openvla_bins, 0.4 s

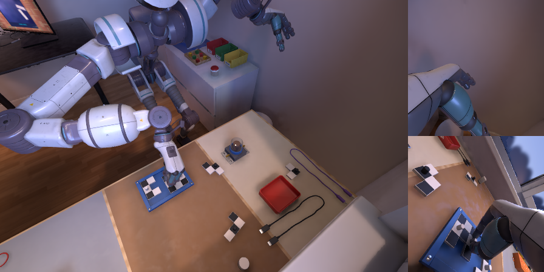R -138 175 745, -28 79 54, 55 60 -58, 2, tips 21 41 153, 24 71 156, 9 55 79. L 358 -418 829, 60 71 36, -50 69 -53, 119, tips 21 14 152, 30 -130 154, 6 -130 154. Base. Camera 720, -3 -62 -78

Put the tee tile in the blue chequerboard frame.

128 128 128 128 128 128 32 129 119 128 127 137 127 128 127 133 128 128 128 128 128 128 255 128 128 128 128 128 128 128 128 128 128 128 128
